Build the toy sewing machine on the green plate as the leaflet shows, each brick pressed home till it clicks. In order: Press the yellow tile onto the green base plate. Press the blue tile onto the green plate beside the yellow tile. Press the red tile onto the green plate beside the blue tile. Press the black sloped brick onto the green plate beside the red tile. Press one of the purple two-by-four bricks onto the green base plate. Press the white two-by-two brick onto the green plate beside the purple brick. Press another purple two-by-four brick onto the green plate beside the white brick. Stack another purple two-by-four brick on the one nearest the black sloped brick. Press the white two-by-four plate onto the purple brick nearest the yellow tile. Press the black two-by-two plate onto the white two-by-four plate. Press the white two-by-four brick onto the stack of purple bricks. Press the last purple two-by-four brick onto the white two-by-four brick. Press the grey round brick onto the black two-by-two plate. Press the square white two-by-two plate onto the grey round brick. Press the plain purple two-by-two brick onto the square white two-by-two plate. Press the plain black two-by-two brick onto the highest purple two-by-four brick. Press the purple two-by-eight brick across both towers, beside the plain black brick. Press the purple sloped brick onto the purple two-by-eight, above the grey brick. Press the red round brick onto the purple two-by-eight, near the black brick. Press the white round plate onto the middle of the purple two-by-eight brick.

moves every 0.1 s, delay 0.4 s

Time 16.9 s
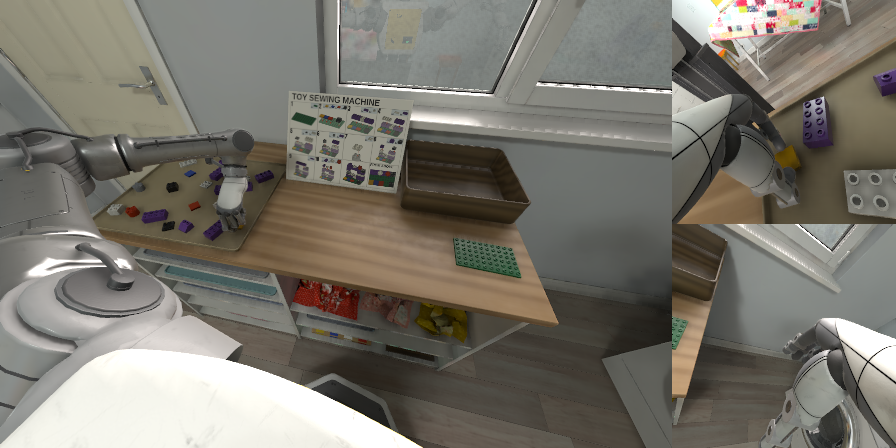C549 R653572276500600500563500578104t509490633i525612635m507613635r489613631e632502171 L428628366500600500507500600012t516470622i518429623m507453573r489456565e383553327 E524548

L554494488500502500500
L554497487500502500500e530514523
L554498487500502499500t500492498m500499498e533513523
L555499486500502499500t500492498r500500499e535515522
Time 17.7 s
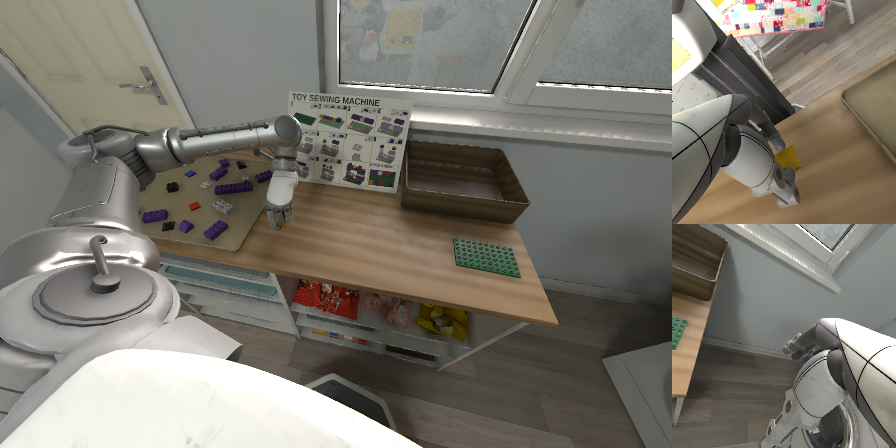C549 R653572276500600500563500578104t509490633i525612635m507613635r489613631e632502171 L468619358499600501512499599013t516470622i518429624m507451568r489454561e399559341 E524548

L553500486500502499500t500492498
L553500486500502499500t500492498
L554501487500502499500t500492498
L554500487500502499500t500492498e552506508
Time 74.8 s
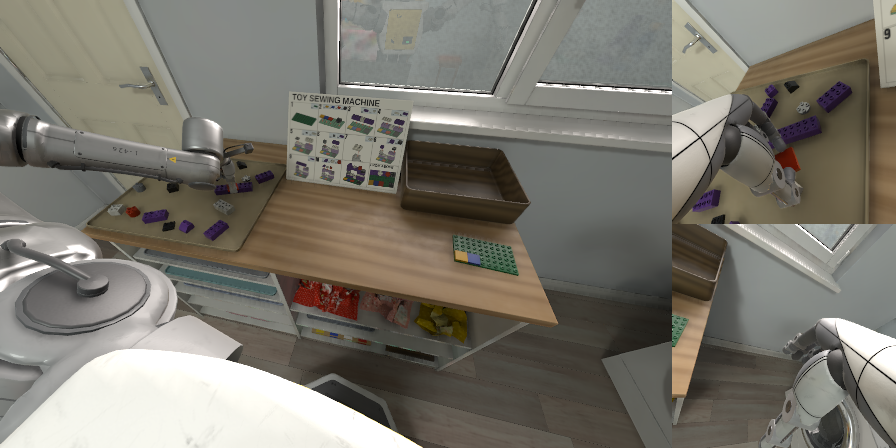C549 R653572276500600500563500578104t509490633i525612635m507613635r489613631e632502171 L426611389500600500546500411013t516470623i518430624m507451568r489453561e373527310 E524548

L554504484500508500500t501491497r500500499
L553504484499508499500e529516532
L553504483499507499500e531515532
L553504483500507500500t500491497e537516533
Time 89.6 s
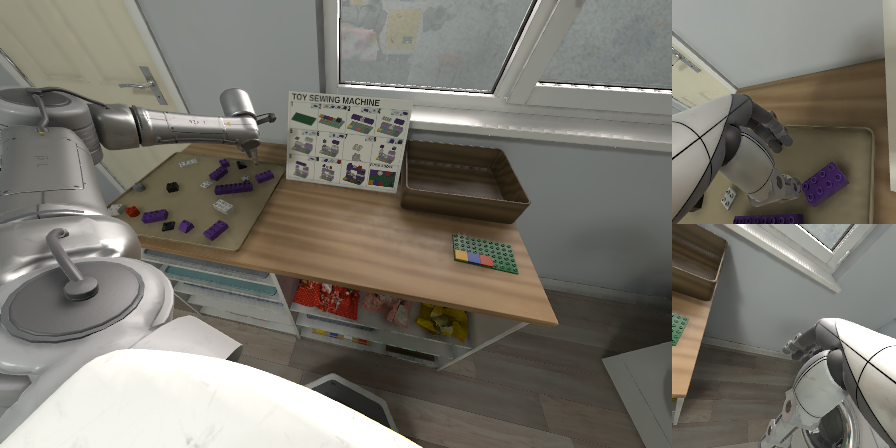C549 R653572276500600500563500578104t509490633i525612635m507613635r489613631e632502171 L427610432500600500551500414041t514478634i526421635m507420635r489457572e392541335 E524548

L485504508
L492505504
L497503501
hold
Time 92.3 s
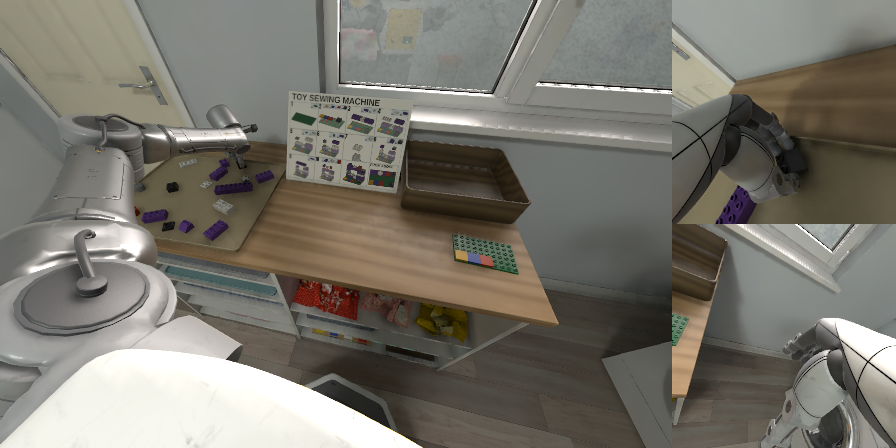C549 R653572276500600500563500578104t509490633i525612635m507613635r489613631e632502171 L407627448500600499553499415030t515473634i526427635m507426635r489457571e400553342 E524548

Lt503467488r500500497
Lt503468487i498517494m500517493r500500497
Lt503468487r500500497
Lt503468487r500499497
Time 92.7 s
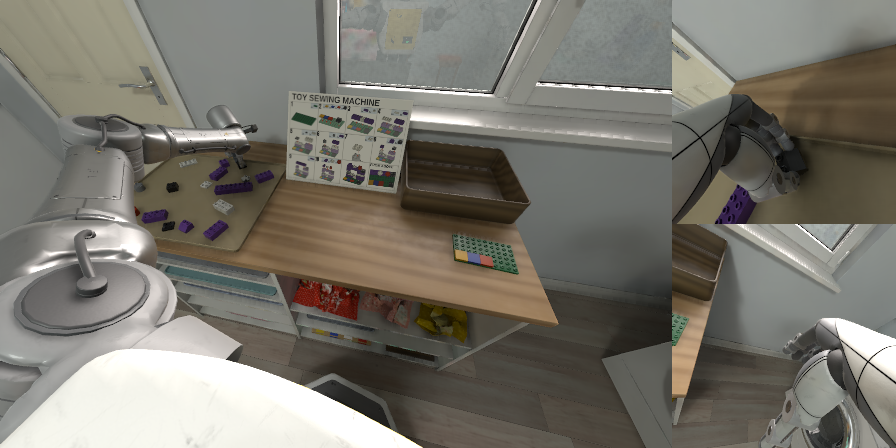C549 R653572276500600500563500578104t509490633i525612635m507613635r489613631e632502171 L407627448500600500553499415026t515470634i525428635m507428635r489456569e400553341 E524548

L499500499t503468488i498517495r500499497
Lt503468488r500499497
Lt503468488r500499497
Lt503468487
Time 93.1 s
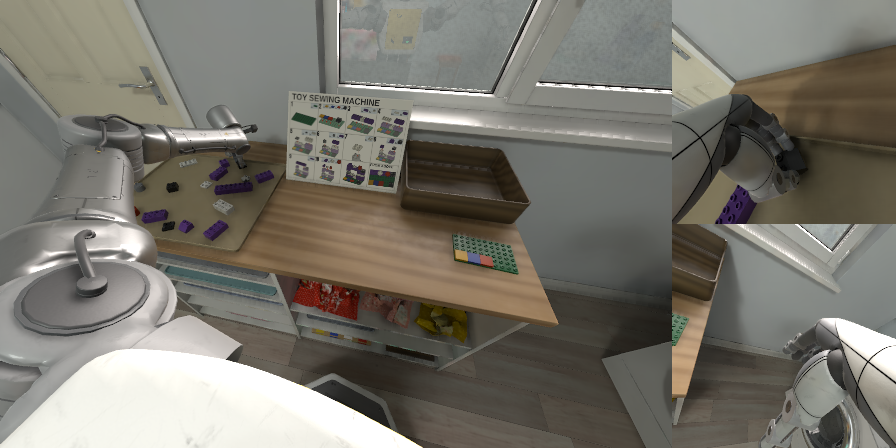C549 R653572276500600500563500578104t509490633i525612635m507613635r489613631e632502171 L407627448500600500553500415025t515470633i525429635m507428635r489456565e399553341 E524548

Lt503468487r500499498
Lt503468487r500499499
L500495499t503468487r500499499
L500486499t503468488e500492499
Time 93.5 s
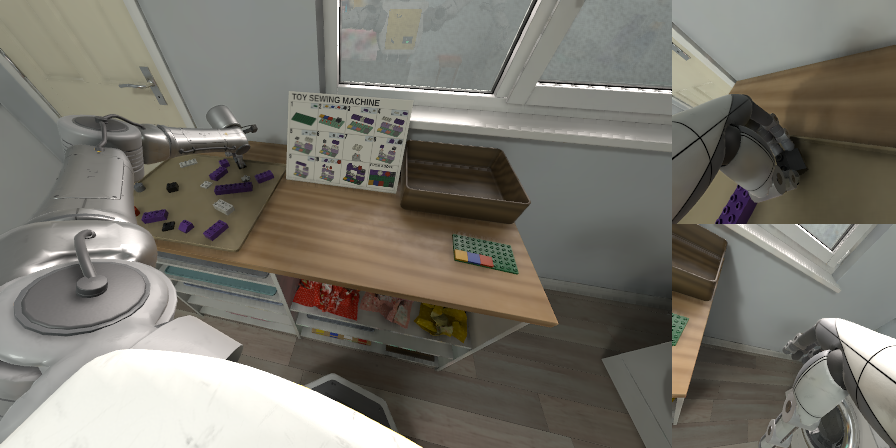C549 R653572276500600500563500578104t509490633i525612635m507613635r489613631e632502171 L407627448500600500553500415025t515470634i525429635m508428635r489455562e399553341 E524548

L508479493500503500500t502468488e495485496
L523477482500508500500t502468488e487480490
L535479474500512500500t502468488
L541484469500515500500t502468488
L544486468500516500500t502468488
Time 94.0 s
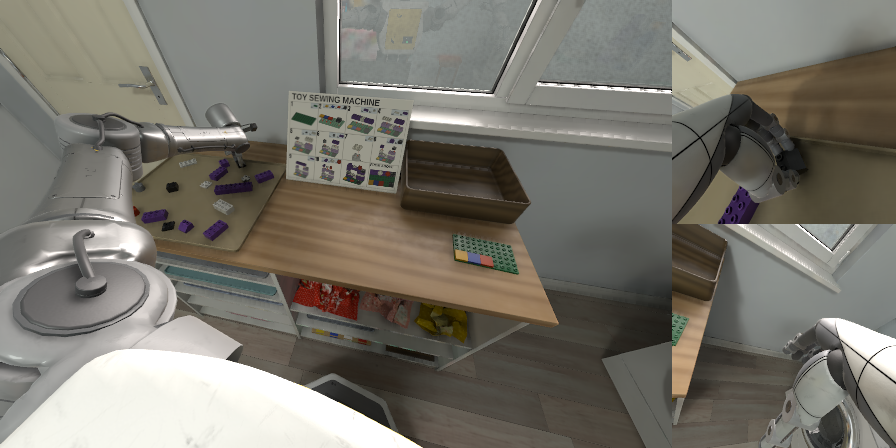C549 R653571276500600500563500578104t509490633i525612635m507613635r489613631e632502171 L407625448500600500553500415025t515469633i525429635m508428635r489454560e399551341 E524548

L546488467499517499500t502468488
L546490468499517499500t502468488
L547493469499517499500t502468488
L548496469499518499500t502468488e499495499
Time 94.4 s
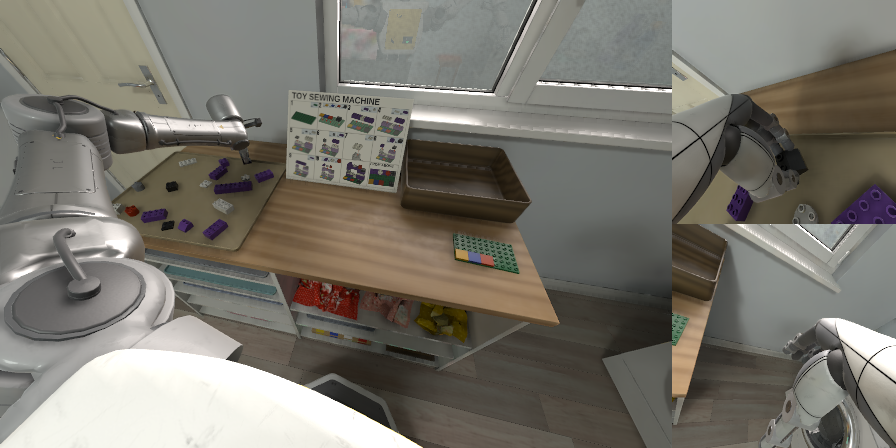C549 R653571276500600500563500578104t509490633i525612635m507613635r489613631e632502171 L419616439499600500539501408025t515470633i525429635m508428635r489454560e392543336 E524548

L548498470499518499500t502468488e501496501
L548500470499517499500t502468488e503499503
L549502471500517500500t502468488e506504506
L550502472500517500500t502468488e508504508
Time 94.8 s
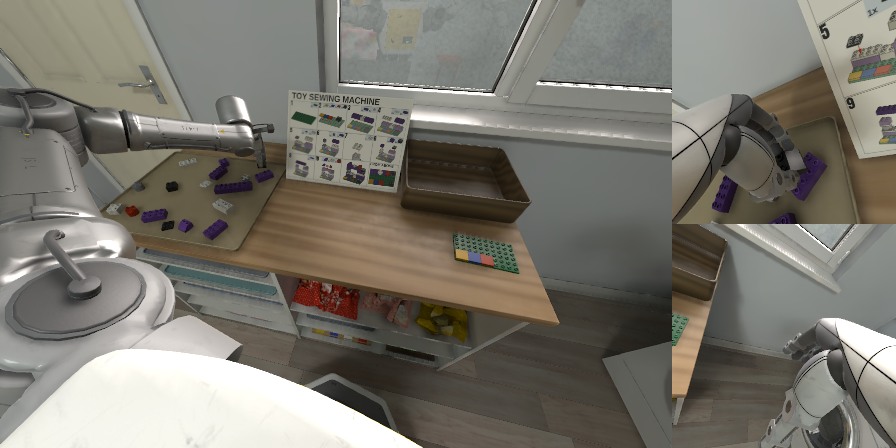C549 R653571276500600500563500578104t509490633i525612635m507613635r489613631e632502171 L439612426500600500516501401025t515470633i525429635m508428635r489454560e388540332 E524548

L550503472499517499500t502468488
L549505473499517499500t502468488
L549506473500518500500t502468488
L548506474500517500500t502468488
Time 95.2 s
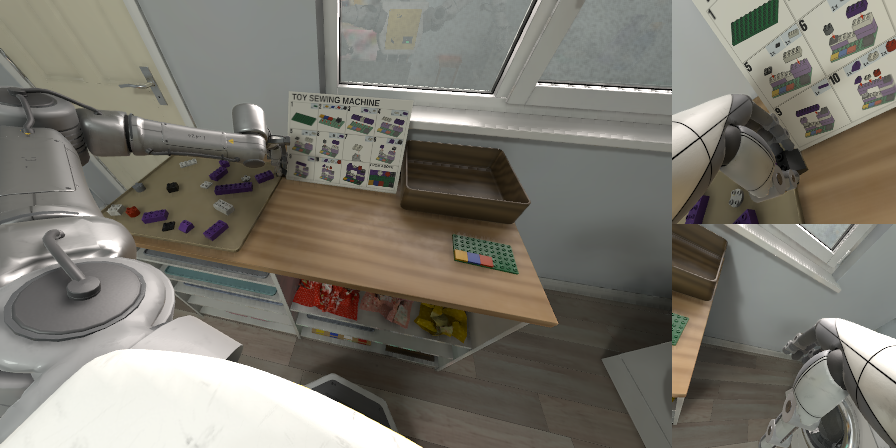C549 R653572276500600500563500578104t509490633i525612635m507613635r489613631e632502171 L459613414499600500491500400025t515470633i525429635m508428635r489454560e389540333 E524548

L549506474499517499500t502468488e521507516
L549505474499517499500t502468488
L549504474500517499500t502468488
L549504474500517499500t502468488
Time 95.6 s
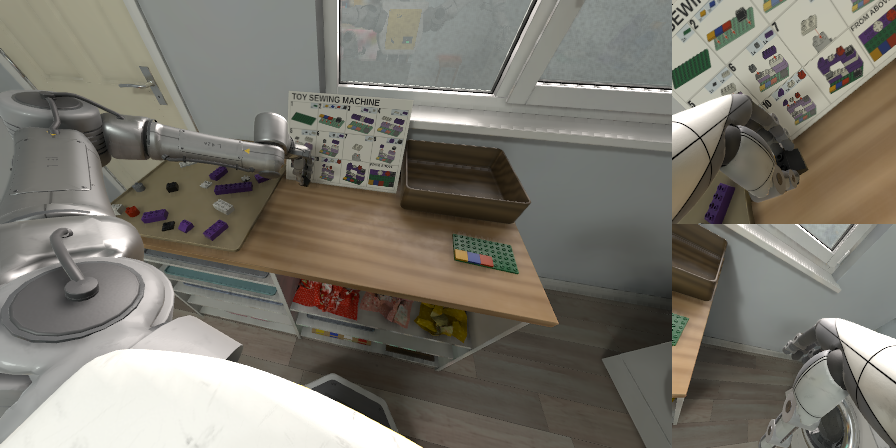C549 R653571276500600500563500578104t509490633i525612635m507613635r489613631e632502171 L480615403499600500466500406025t515470633i525429635m508428635r489454560e394543337 E524548

L549503474500517500500t502468488
L549502474500517500500t502468488e532508517
L548502473500517499500t502468488e534505517
L548501473500517499500t502468488
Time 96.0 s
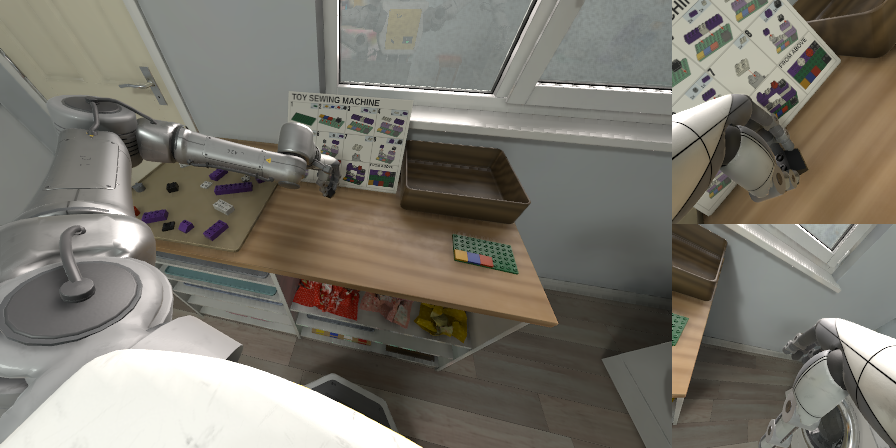C549 R653572276500600500563500578104t509490633i525612635m507613635r489613631e632502171 L500618392500600500444500417025t515470633i525429635m508428635r489454560e403547344 E524548

L549500474500517499500t502468488m498517493
L549501474500517500500t502468488
L548500475500517500500t501468488
L548498474500517499500t501468488e544499510
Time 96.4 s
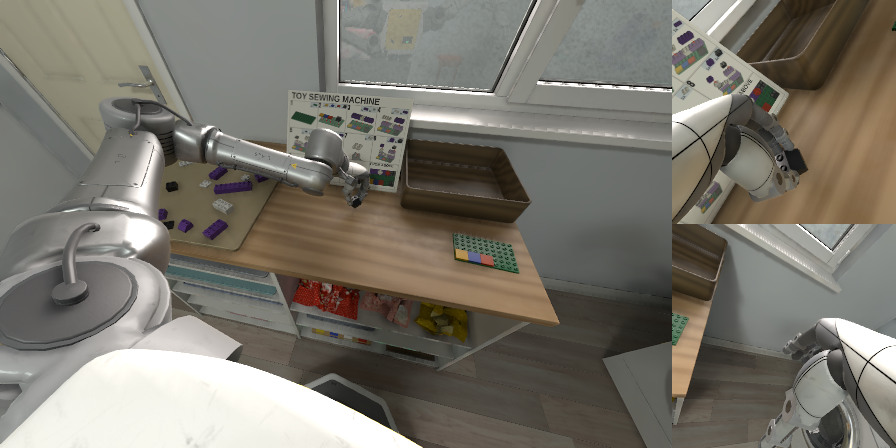C549 R653571276500600500563500578104t509490633i525612635m507613635r489613631e632502171 L521618381499600500425500433025t515470633i525429635m508428635r489454560e416549351 E524548

L548498474500517499500t501468488
L548498474500517499500t501470488i499513496m501519492
L548498474500517499500t501470488
L549497474500517499500t500470488
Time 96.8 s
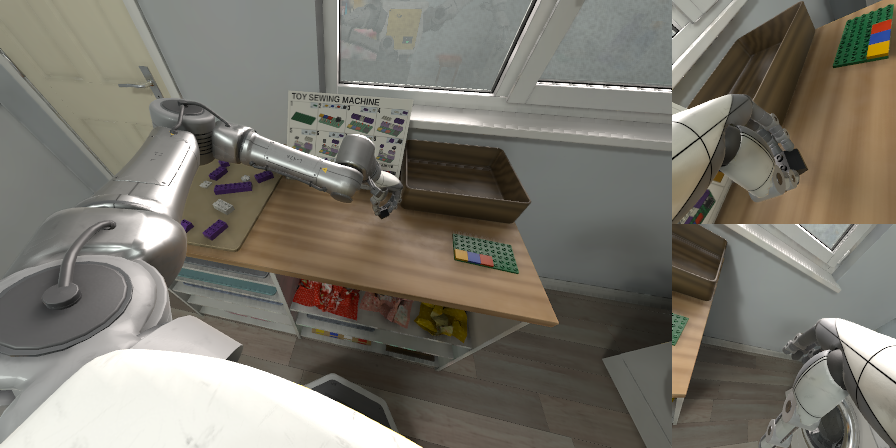C549 R653571276500600500563500578104t509490633i525612635m507613635r489613631e632502171 L542619370499600500411499454025t515470633i525429635m506428635r489454560e432552356 E524548

L549497474500516499500t500470488i498512496e551491498
L548497474500516499500t500470488m499520491e553490496
Re503501502 L548496475500517499500t500470488e552494492
L548497474500517500500t500470488
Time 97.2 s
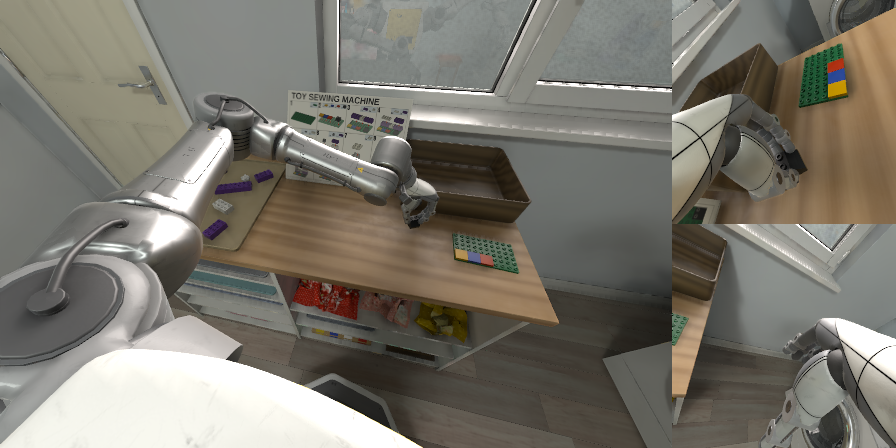C549 R652571276500600500563500578104t509490633i525612635m507613635r489613631e631502171 L563619360500600500403500478022t516468633i526432635m507427636r489454560e451550359 E524548

L548496474500517499500t500470488
L547497474500515499500t500470488
L547497475500513499500t500470489
L544498476500509499500t500470489e548507477
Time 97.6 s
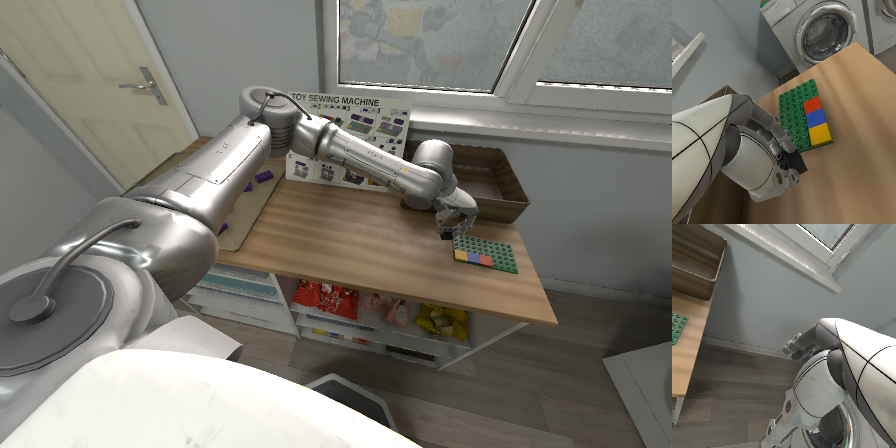C549 R652572276500600500563500578104t509490633i525612635m507613635r489613631e631502171 L584619349500600500400500502022t516468633i526432635m507427636r489454560e473548357 E524548

L539501479t500470489e541506477
L531504483t500470488
L523508487t500470488
L514510491t500470488
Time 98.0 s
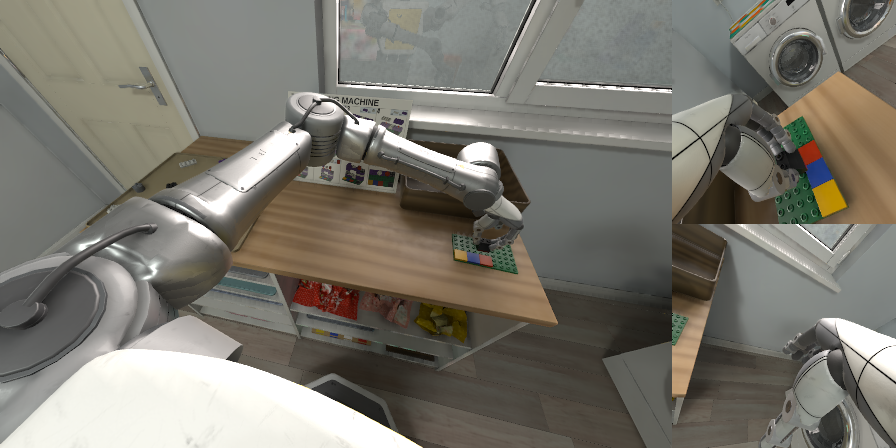C549 R652572276500600500563500578104t509490633i525612635m507613635r489613631e631502171 L605618338500600499403500524022t516468633i526432635m507427636r489454560e494549349 E524548

L507510495t500470489
L502507498501500500500t500470489
L499503500t500470488
Lt500470488i498511496
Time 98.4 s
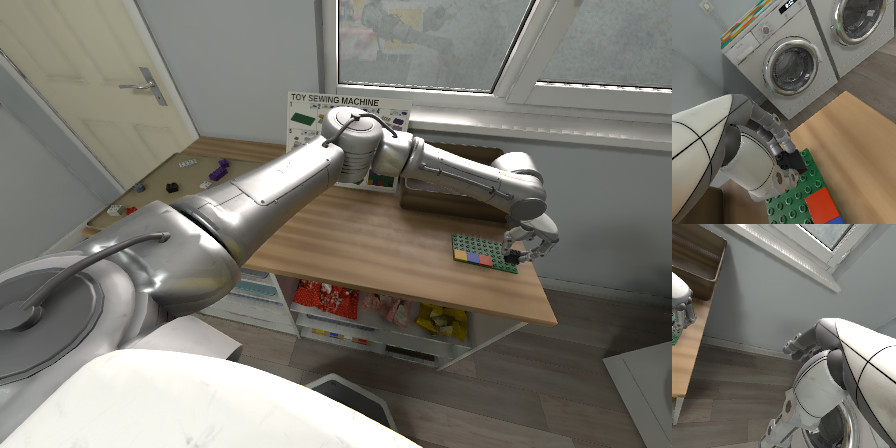C549 R652572276500600500563500578104t509490633i525612635m507613635r489613631e631502171 L619620331500600499404500528022t516468633i526432635m507427636r489454560e509551341 E524548

Lt500470488
Lt500470488
Lt500470488m498520490
Lt500470488
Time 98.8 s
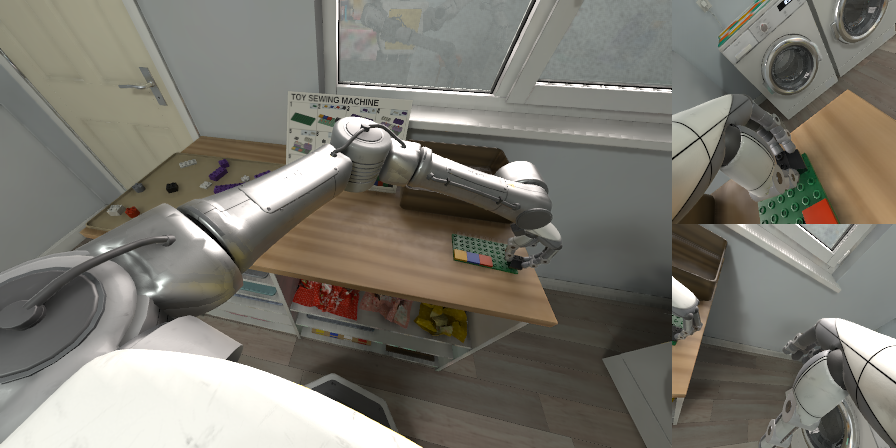C549 R652572276500600500563500578104t509490633i525612635m507613635r489613631e631502171 L621624330500600500404500528022t516468633i526432635m507427636r489454560e511554339 E524548

Lt500470488
Lt500470489
L498498500t500470489
Lt500470489
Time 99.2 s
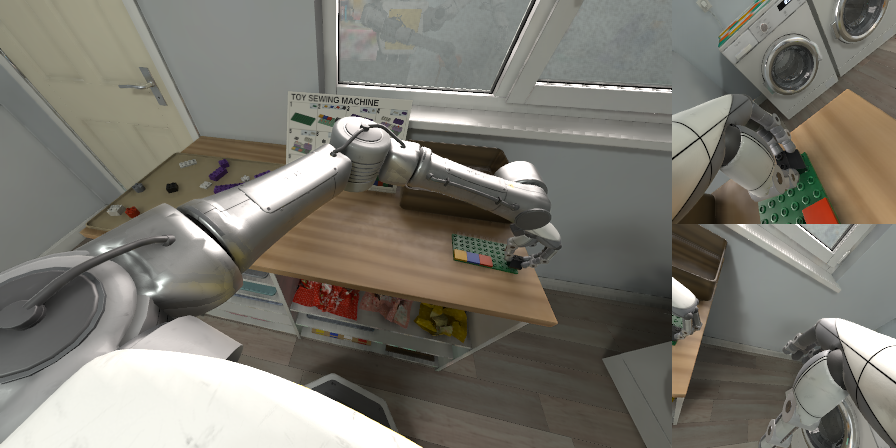C549 R652572276500600500563500578104t509490633i525612635m507613635r489613631e631502171 L621624330500600500404500528022t516468633i526432635m506427636r489454560e511554339 E524548

Lt500470488
Lt500470488
Lt499470488
Lt499470488
L498499499497502499500t499470488
L497499499494504498500t499470488
L496500499492504497500t499471488
L497501500493504497500t499471488m501520490
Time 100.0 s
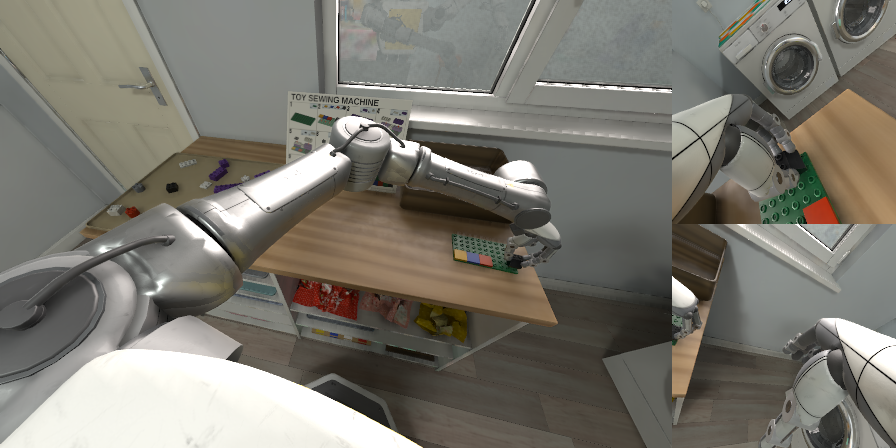C549 R652572276500600500563500578104t509490633i525612635m507613635r489613631e631502171 L621623330500600500404500528022t516468633i526432635m505427636r489454560e511554339 E524548

L498502499496503498500t499471489
L498503499t498471489
L498504499t498471489i497511496
L499505499t498471489
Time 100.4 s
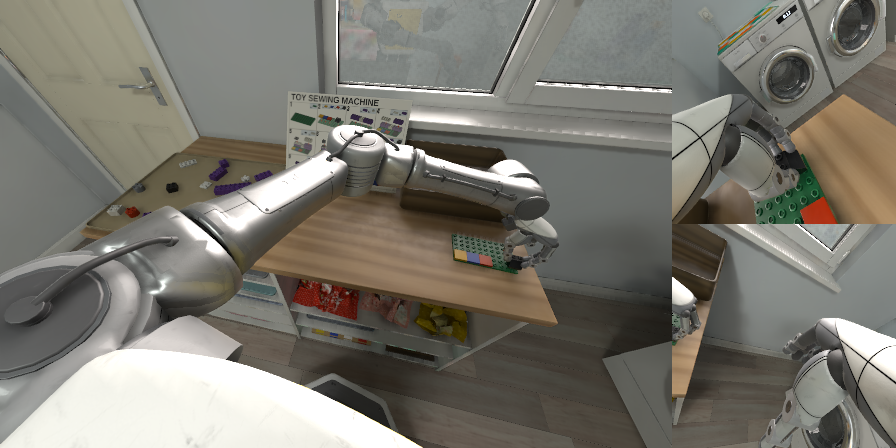C549 R652572276500600500563500578104t509490633i525612635m507613635r489613631e631502171 L621624330503600492405505532022t516468633i526432635m505427636r489454560e510557340 E524548

L499508499t498470488
L498511499t498470489
L498515498t498470489
L498519499500500501500t503469488i497514496m499517493
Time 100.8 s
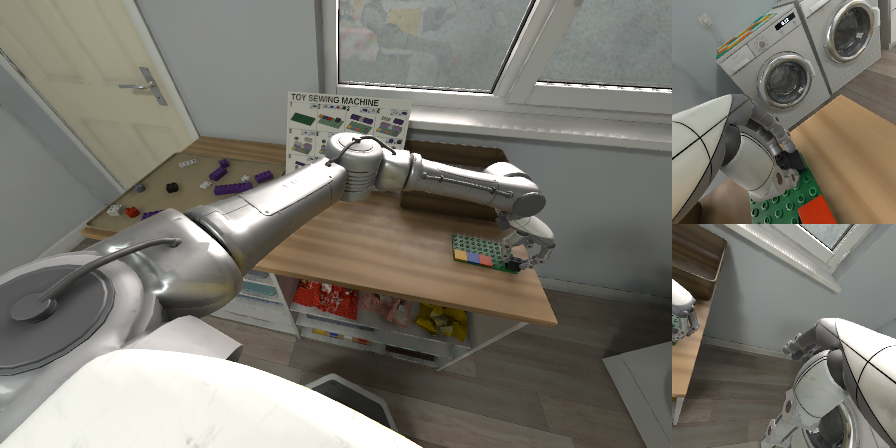C549 R652572276500600500563500578104t509490633i525612635m507613635r489613631e631502171 L620625330504599489406507534022t516469633i526432635m507427635r489454560e509561340 E524548

L498519499t503469488m499517493
Lt503469488
Lt503469488
Lt503469488
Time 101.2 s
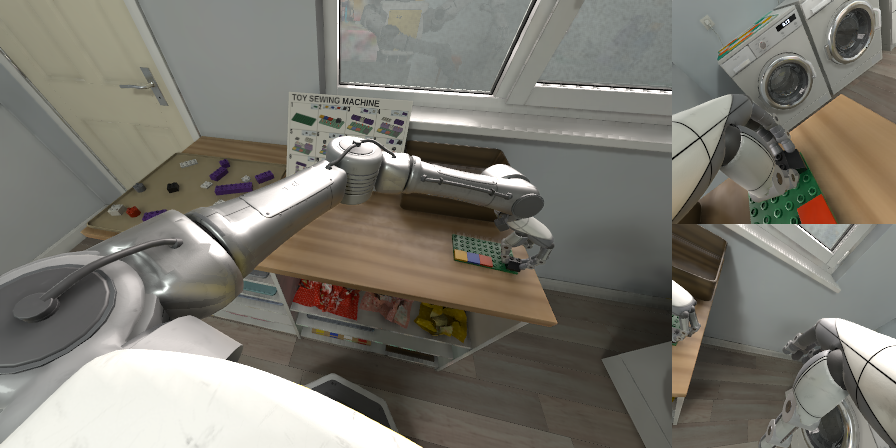C549 R652572276500600500563500578104t509490633i525612635m507613635r489613631e632502172 L621626330505599489406508534022t515469633i526432634m507428635r489454560e511562340 E524548

L499517499t503469488e504504496
L499509499t503469488e503498498
L498500499t503469488
L499495499t503469488
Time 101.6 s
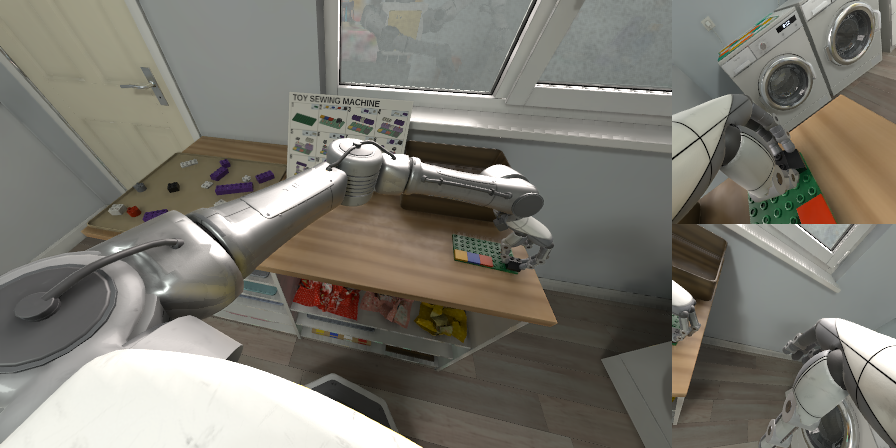C548 R653572277500600500563500578104t509490633i525612635m507613635r489613631e633502172 L622626330505599488406509534022t516468633i526432634m506427635r489454560e511563340 E524548

L498489498t503470488i498514495
L497490498t502477492i499510496m500515494
Lt501479493i499509497m500513495
Lt502479493
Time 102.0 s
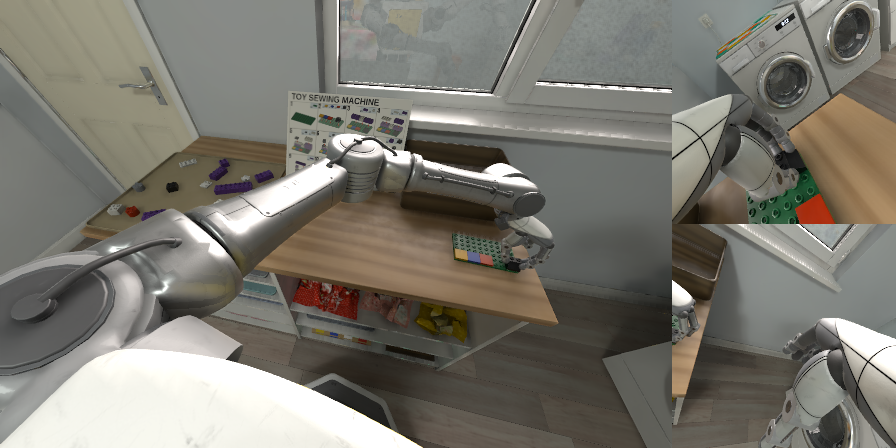C549 R652572276500600500563500578104t509490633i525612635m507613635r489613631e632502171 L621626330504599488406507534022t516468633i525431635m506427636r489454560e510561339 E524548

Lt502479493
Lt502479493
Lt502479493
L498498499t502479493
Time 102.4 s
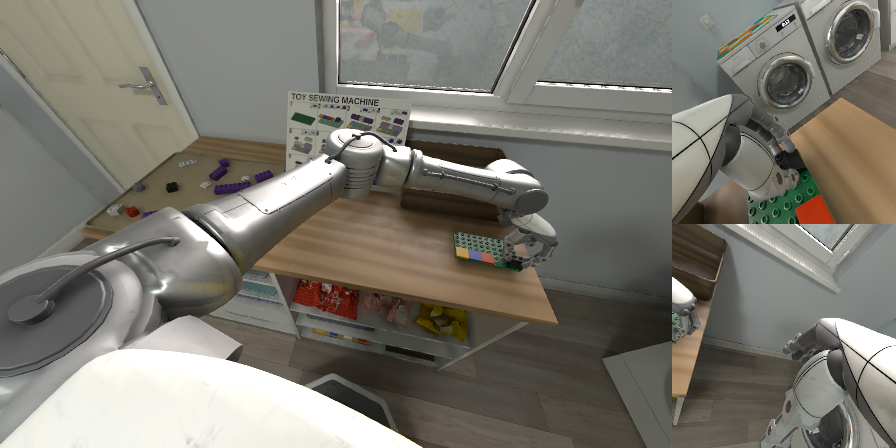C549 R652571276500600500563500578104t509490633i525612635m507613635r489613631e631502171 L621623329504599489406507534023t516468633i526432635m506427636r489454560e510559340 E524548

L498497500t502479493
L499496500t502479493
L499496500500499499500t502479493
Lt502479493
L498501500t502475492i498510497m500515494
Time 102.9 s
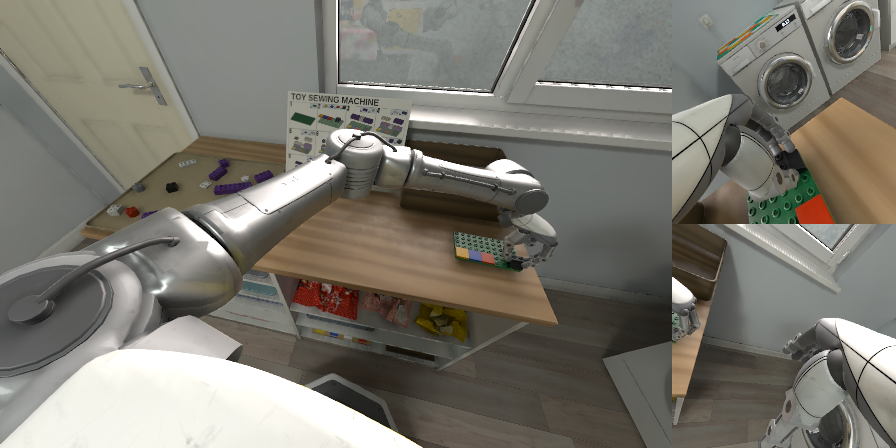C549 R652571276500600500563500578104t509490633i525612635m507613635r489613631e631502171 L620623329503599489406507534023t516468633i526432635m506427636r489454560e509559340 E524548

L498504500t503472490i498512496m500517493
L499507499t503469488i497514495m500518492
L499509499t503469488
L498510499t503469488
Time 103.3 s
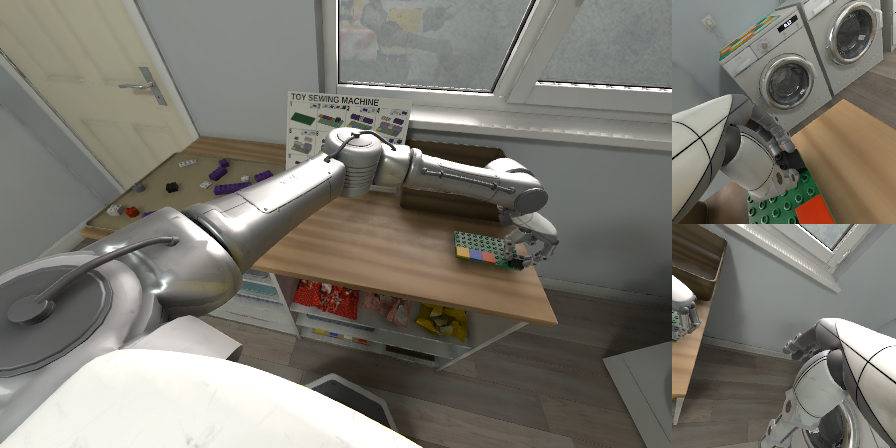C549 R652572276500600500563500578104t509490633i525612635m507613635r489613631e631502171 L621622330504599489406508533023t516468633i526432635m506427636r489454560e509559340 E524548

L498509499t503470488i498514495
L498507499t503470488
L498507499t503470488
Lt503470488
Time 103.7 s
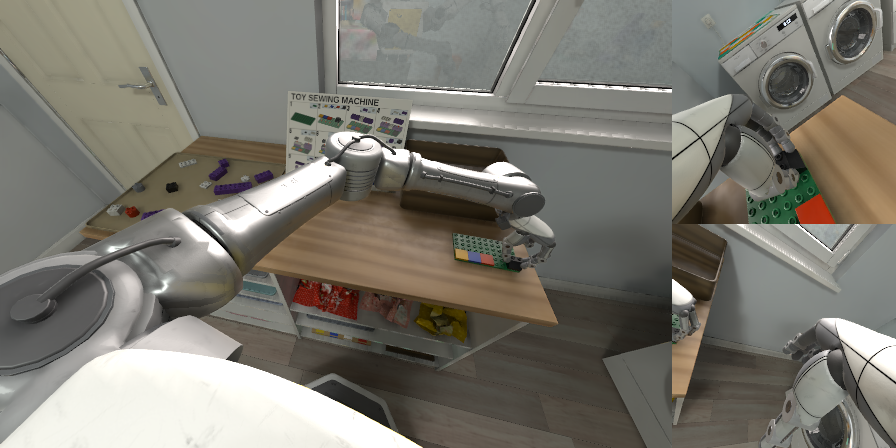C549 R652572276500600500563500578104t509490633i525612635m507613635r489613631e631502171 L621625330504599489406508533022t516468633i525431635m506427636r489454560e509561340 E524548

Lt503470488
L498507499t503470488
L498509499t503470488
L498511499t503470488
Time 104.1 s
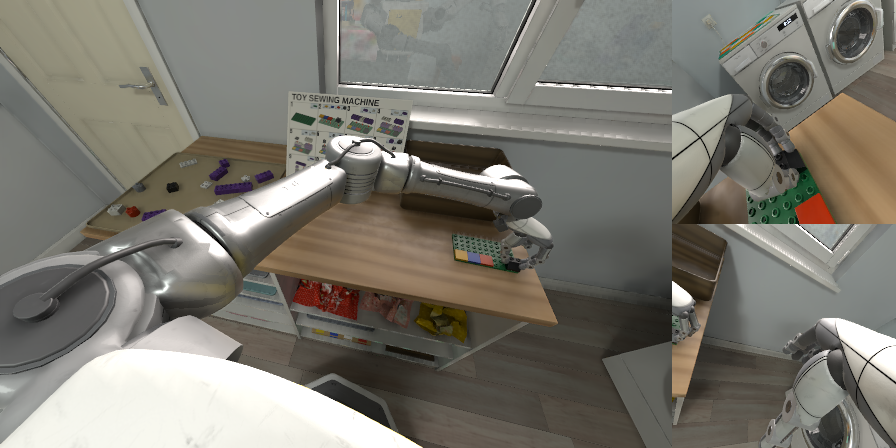C549 R652572276500600500563500578104t509490633i525612635m507613635r489613631e632502171 L621626330505599489406509533022t516468633i526431635m506427636r489454560e510562340 E524548

L498513499t503469488
L498515499t503469488
L498518499t503469488
L498519499t503469488
L498520499t503469488
Lt503469488
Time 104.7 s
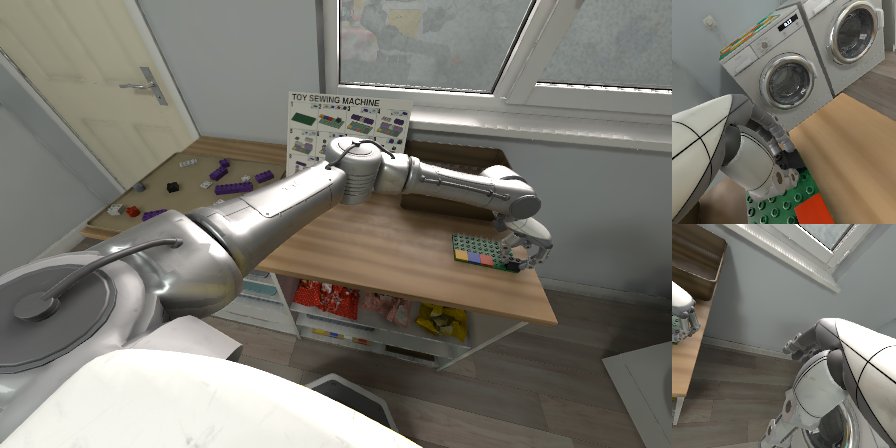C549 R653571276500600500563500578104t509490633i525612635m507613635r489613631e632502172 L621627330506599489406509533022t516468633i526431634m506427635r489454560e510563340 E524548

Lt503469488
Lt503470488
L498518499t503469488
L498509499t503469488
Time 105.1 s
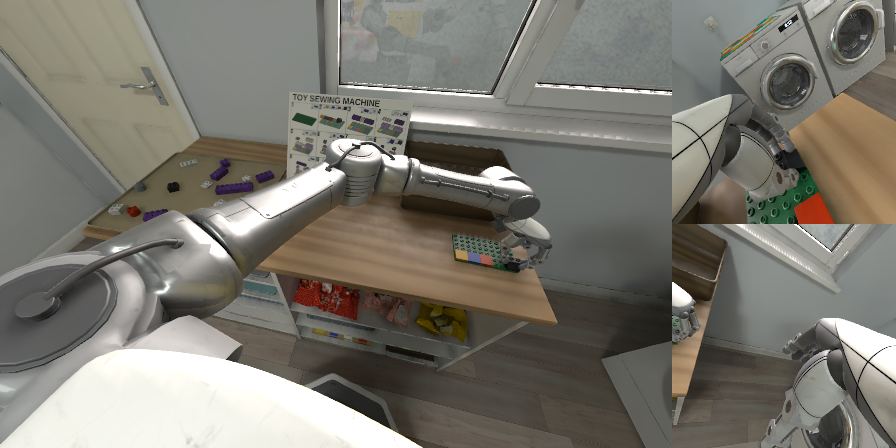C548 R653571277500600500563500578104t509490633i525612635m507613635r489613631e633502172 L622627331506599489406510533022t516468633i526431634m506427635r489454560e511563340 E524548

L498500499t502476492i498511497m500513495e502493500
L499498499t501492498i499504499m500505499
L498498499t500501500i500499500m500501500
L497498498m500500499
L497496498t500501500i500498500m500500499
L498489499m500500499
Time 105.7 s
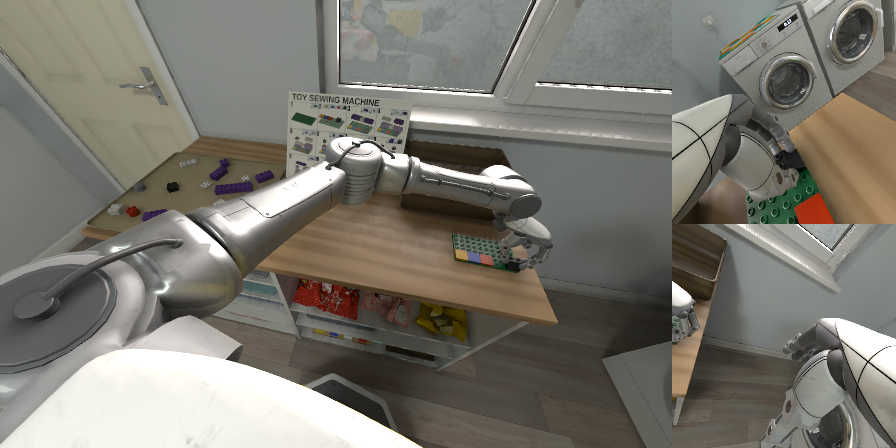C549 R653572276500600500563500578104t509490633i525612635m507613635r489613631e632502172 L621626330505599488406509533023t516468633i526431634m506427635r489454560e510562340 E524548

L497481501t500502500i500496500m500498500
L486477506501496500500t499508500i500491501m500494500r500501503
L473478512501491501500i500491501m501494500r500501506
L462486518500486501500i500495501m501497500r500501506
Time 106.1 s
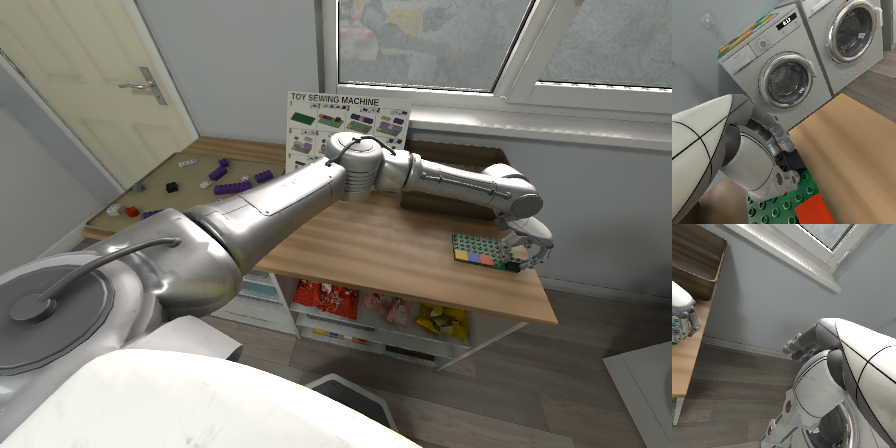C549 R652571276500600500563500578104t509490633i525612635m507613635r489613631e631502171 L621626330504599489406508533026t515470633i526430634m506425635r489454560e509560340 E524548

L457495521500483500500m501500500r500501506e456481523
L455500521500481500500r500501505
L455501520500481501500t500500501m500501500r500502504
L455501520500481501500
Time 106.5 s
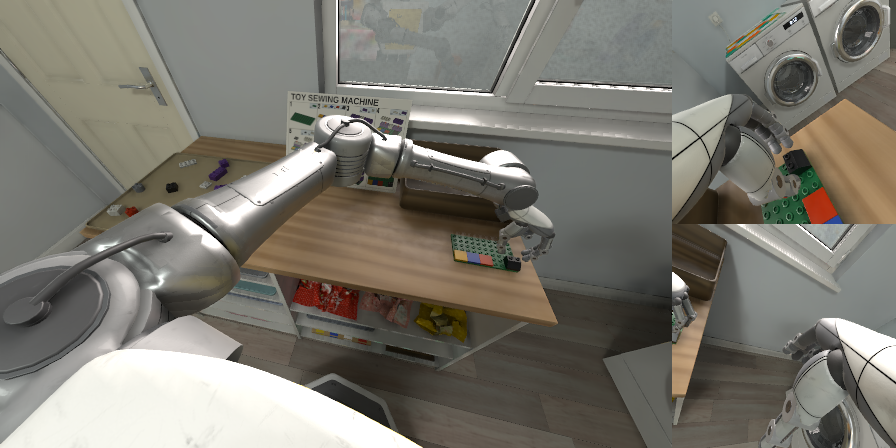C549 R652572276500600500563500578104t509490633i525612635m507613635r489613631e631502171 L615618332504599490404507527039t514476633i526422635m506420635r489455563e502553345 E524548

L455501520500481501500
L455500520500481501500r500500501
L455499521500482502500
L455499521500482502500
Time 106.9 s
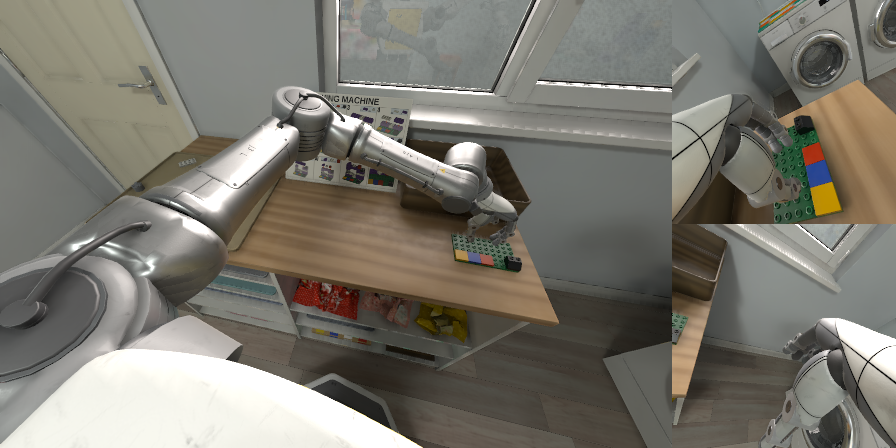C549 R652571276500600500563500578104t509490633i525612635m507613635r489613631e631501171 L598616342507599492400507501042t514478634i526421635m507420635r489456570e483547354 E524548

L455498520500481501500
L455498520501481501500e462503500
L455498521500481502500e467498499
L456498521500481502500e468497498
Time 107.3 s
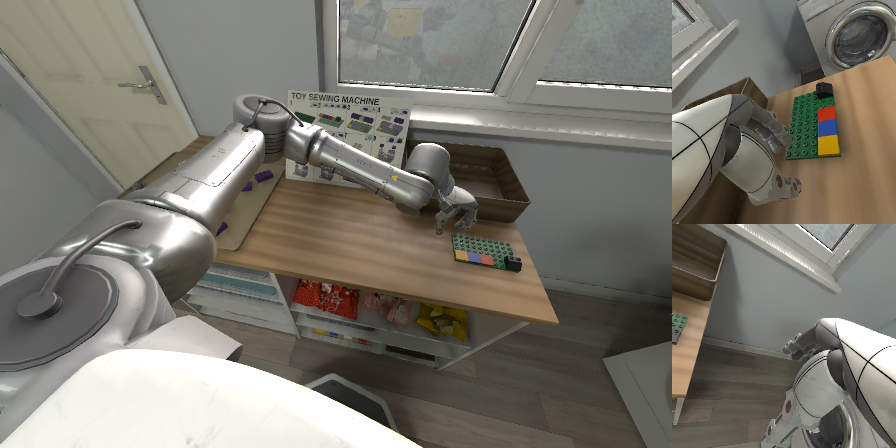C549 R652571276500600500563500578104t509490633i525612635m507613635r489613631e631501171 L579616350507600495404506474041t514478634i526421635m507420635r489457571e464551358 E524548

L456499520500481502500
L455498521500482502500
L455497521500482502500
L455498520500481502500
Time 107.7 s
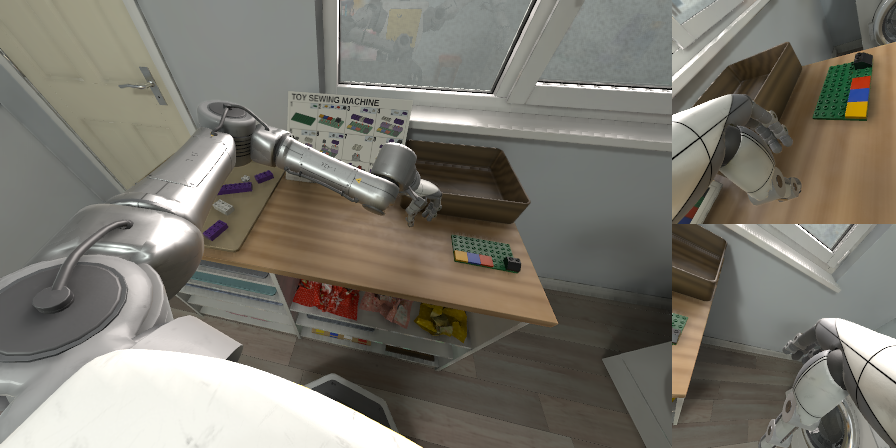C549 R652572276500600500563500578104t509490633i525612635m507613635r489613631e631502171 L561616359507600497414505449041t514478634i526421635m507420635r489457571e447554358 E524548

L455497520500481501500e473494493
L455498521500481501500e473492492
L455497521500481502500
L456498521499481502500
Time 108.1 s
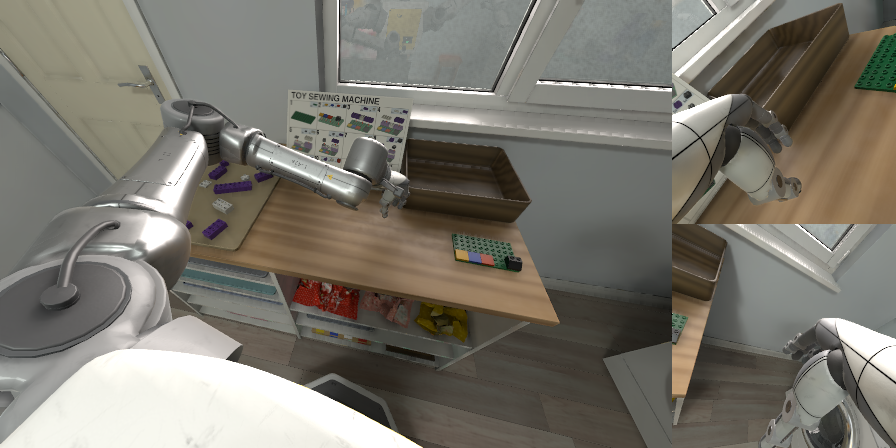C549 R653570276500600500563500578104t509490633i525612635m507613635r489613631e631501171 L542614368506600499431503427041t514478634i526421635m507420635r489457571e432552356 E524548

L456497521499481501500
L456497521499481501500
L455497521500481502500e481490491
L456496521500482502500
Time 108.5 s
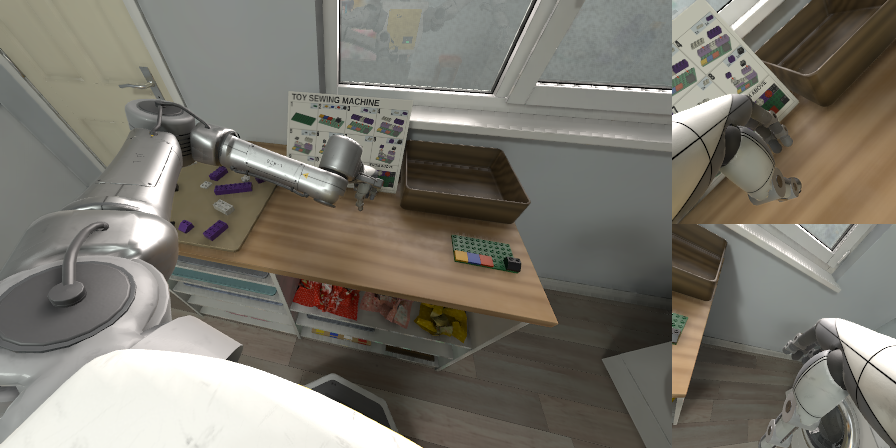C549 R653572276500600500563500578104t509490633i525612635m507613635r489613631e632502171 L524614377505600500454502411041t514478634i526421635m507420635r489457571e420551352 E524548

L456496521500482501500
L455497521499481501500
L456496522499481501500
L456496521499481501500e488493492
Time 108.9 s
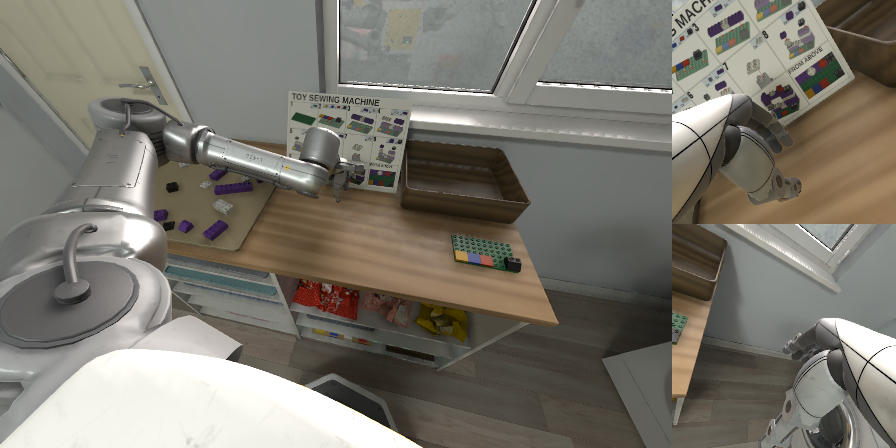C549 R653572276500600500563500578104t509490633i525612635m507613635r489613631e632502171 L505613386504600500480501402041t514478634i526421635m507420635r489457571e410548348 E524548

L456497521499481501500e491492493
L456496521500481501500e490493493
L457496522500481501500e494494495
L456495522499481501500e493496495
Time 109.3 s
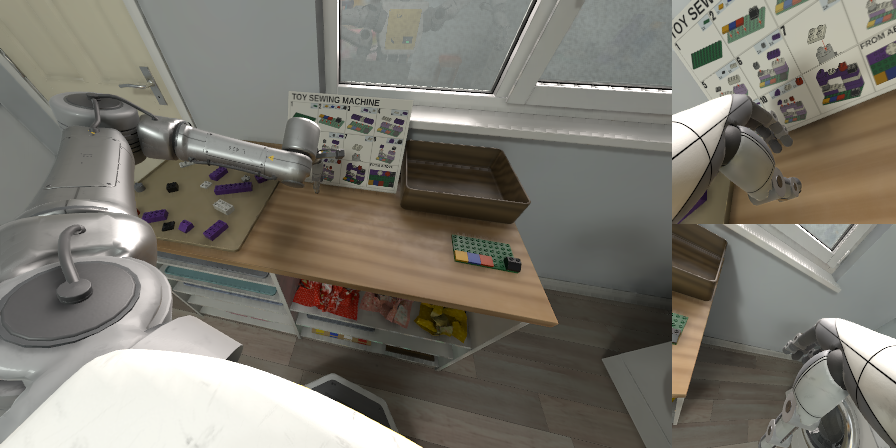C549 R653572276500600500563500578104t509490633i525612635m507613635r489613631e632502171 L487612396503600500507499400041t514478634i526421635m507420635r489457571e402545344 E524548

L456497521499482501500e495498496
L455495522500484501500
L454496522500487501500
L457497521500492501500
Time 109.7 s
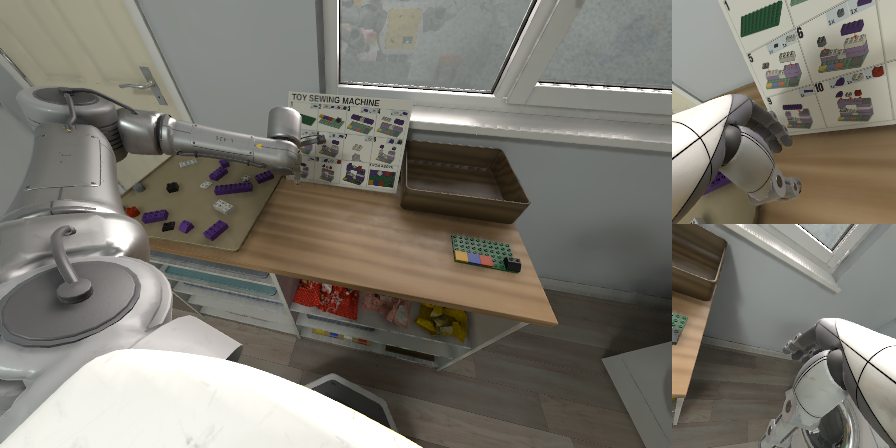C549 R653572276500600500563500578104t509490633i525612635m507613635r489613631e632502171 L469611405502600499535498406041t514478634i526421635m507420635r489457571e398541340 E524548

L461498519
L469500515
L476502511
L484503507
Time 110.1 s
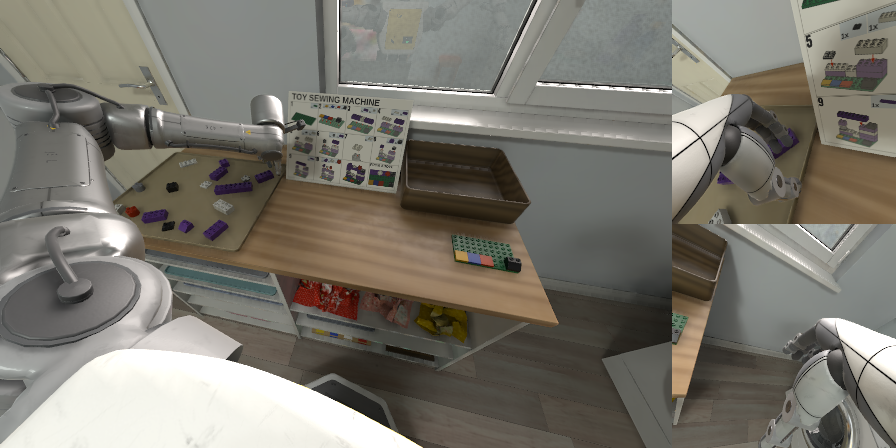C549 R653572276500600500563500578104t509490633i525612635m507613635r489613631e632502171 L450609414502600498555497417041t514478634i526421635m507420635r489457571e394540337 E524548

L491504504
L496503501
hold
hold
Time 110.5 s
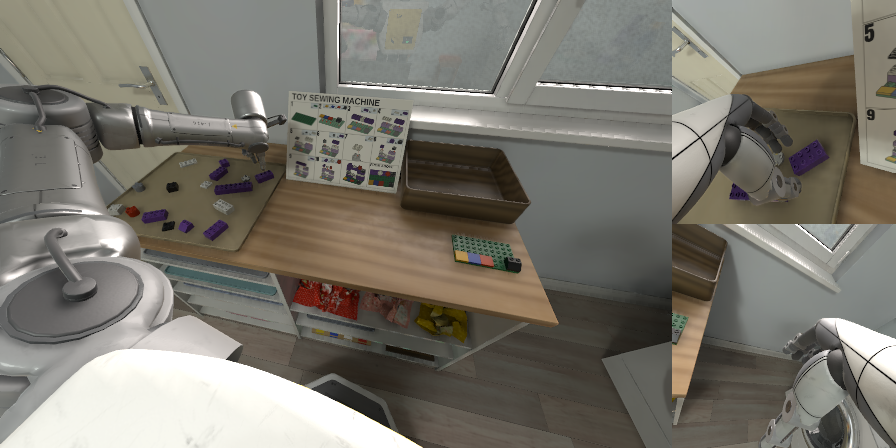C549 R653571276500600500563500578104t509490633i525612635m507613635r489613631e632502171 L436610421501600498558497418041t514478634i526421635m507420635r489457571e392540335 E524548

hold
hold
hold
L501499499
